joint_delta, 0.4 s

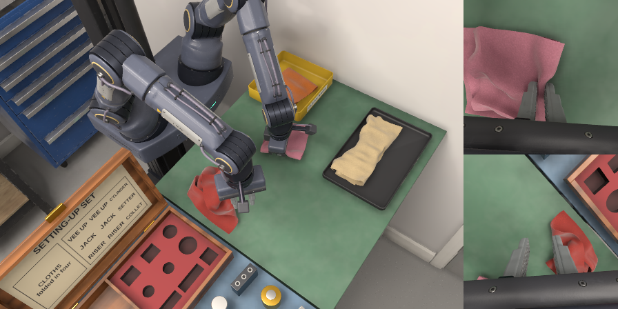R joints -21 37 -25 79 -6 68 42, 539 -218 161, 0 0 -100, -64 -77 0, 30. L joints -31 55 -12 89 -18 53 60, 472 40 20, -6 13 -99, 39 -91 -14, 10. Torso joints 525. Camera 889 -548 1091, -41 38 -83, 78 62 -10

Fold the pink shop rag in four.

L482483494489493554496495
